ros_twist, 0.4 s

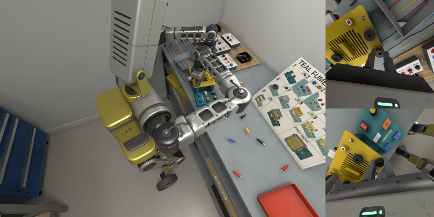R 407 53 954, 1 0 -100, -88 -48 -1, 23. L 549 159 955, 0 0 -100, 88 48 0, 23. Base. Camera -21 -414 1640, 20 52 -83, 86 -49 -10

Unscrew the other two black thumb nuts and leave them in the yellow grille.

right_twist: {linear: {x: 0.001, y: 0.000, z: 0.005}, angular: {x: 0.00, y: 0.00, z: 0.11}}
right_gripper: {position: 0.000}
left_twist: {linear: {x: -0.002, y: 0.001, z: 0.005}, angular: {x: 0.00, y: 0.00, z: 0.11}}
left_gripper: {position: 0.000}
cmd_vel: {linear: {x: 0.000, y: 0.000}, angular: {z: 0.000}}
